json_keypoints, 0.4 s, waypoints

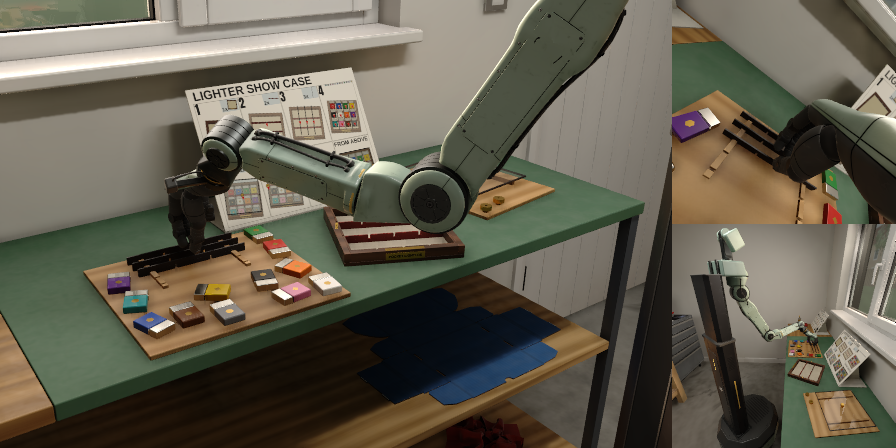R 696 -256 54, 5 -6 -100, 62 -78 8, 10, tips 19 42 149, 30 70 150, 8 71 149, -14 48 79. Base. Camera 339 965 629, 7 -91 -40, -100 -8 1
{"arm": {"points": [689.8, -248.7, 173.4, 686.6, -244.8, 52.6, 704.8, -267.9, 55.0], "thumb": [19.4, 41.9, 148.7], "index": [30.4, 70.4, 149.7], "middle": [8.2, 70.6, 149.5], "ring": [-13.8, 48.2, 79.5]}, "base": [0.0, 0.0, 0.000]}

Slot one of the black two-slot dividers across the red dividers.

{"arm": {"points": [688.4, -249.8, 149.0, 685.0, -245.9, 28.2, 703.2, -269.0, 30.5], "thumb": [19.5, 42.0, 148.4], "index": [30.9, 70.4, 149.7], "middle": [8.2, 70.3, 149.5], "ring": [-13.8, 48.6, 79.2]}, "base": [0.1, 0.0, 0.000]}
